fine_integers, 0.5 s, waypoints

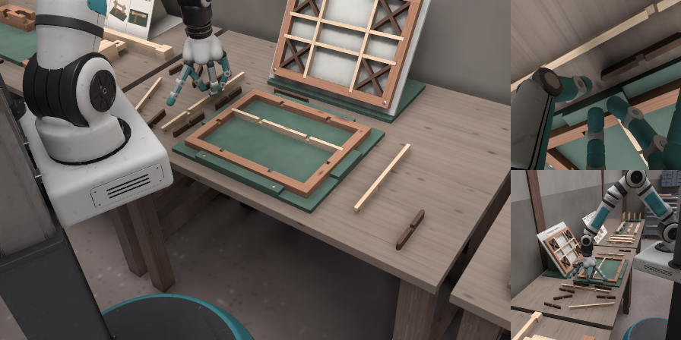R 413 313 70, 0 0 -100, 51 -86 0, 23, tips 0 -20 146, 113 -37 129, 12 16 146, -11 15 146, -113 -37 129. Base. Camera -15 -822 769, 33 70 -63, 87 -48 -8
41341,31335,7014,30271,8216,3,2261,0,-1950,14630,11263,-3655,12930,1162,1557,14650,-1113,1538,14645,-11258,-3674,12940,0,0,0

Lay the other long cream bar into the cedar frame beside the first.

39772,34816,5413,30783,6090,13,2282,0,-1885,14630,11298,-3697,12850,1147,1575,14643,-1115,1511,14643,-11235,-3667,12982,6,1,0
